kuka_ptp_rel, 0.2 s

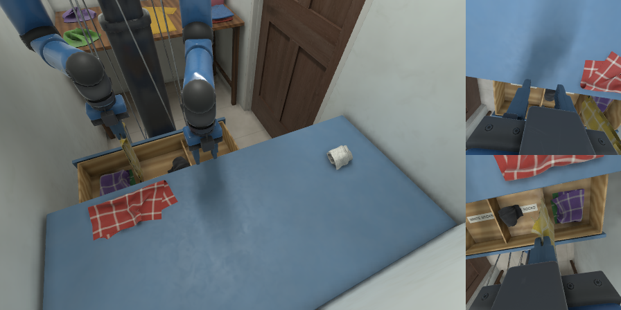R joints -23 -20 123 0 -103 23, 288 -127 910, 0 0 -100, 0 -100 0, 3. L joints -18 7 93 0 -100 18, 460 89 892, 0 -1 -100, -1 -100 1, 44. Torso joints 787. Base. Camera 868 -17 1444, -55 27 -79, 41 91 2

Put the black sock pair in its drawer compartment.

R: PTP_REL {A1 2.76, A2 -0.93, A3 -1.18, A4 0.00, A5 2.11, A6 -2.76}
R: GRIP(0.0)
